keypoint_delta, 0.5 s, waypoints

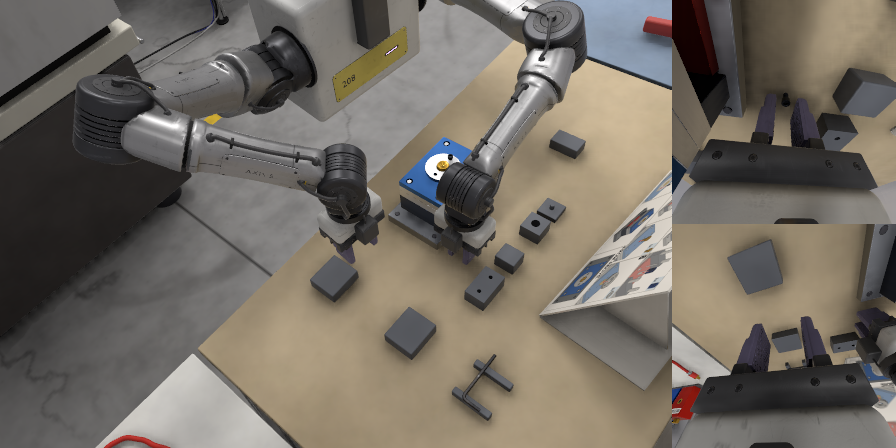R -89 828 570, 0 100 1, 75 0 66, 41. L 96 942 616, 0 100 0, 74 1 -68, 22. Base. Camera 967, -12 80 59, 99 15 0

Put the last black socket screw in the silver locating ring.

R500500500 L500500500497500503503500497 B500500500
